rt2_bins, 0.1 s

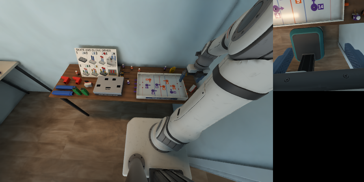R 397 -185 1101, 0 0 -100, 0 -100 0, 104. Base. Head 3 58. Camera -8 153 1584, 53 2 -85, 5 -100 0

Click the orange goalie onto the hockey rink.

0 143 142 127 128 128 130 107 128 128 128 128 128
